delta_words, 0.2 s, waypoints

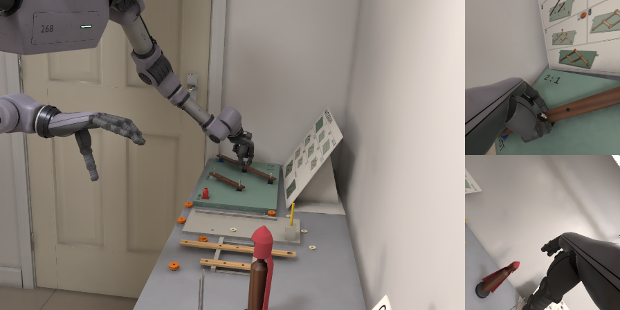R -214 344 989, 65 71 -27, 75 -64 14, 96, tips 15 -12 123, 26 105 124, 5 106 125, -16 106 122, -40 102 103. L 83 645 1851, 1 100 0, -53 0 -85, 7, tips 14 -31 124, 22 -61 125, 5 -45 63, -12 -43 55, -28 -40 51. Base. Camera 690, 2 31 95, 100 -6 0

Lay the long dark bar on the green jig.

R right 0i500500500m500500500r500500500 L down 5 close 7t505479493i498520492m500500500r500500500l500501501 B500500500
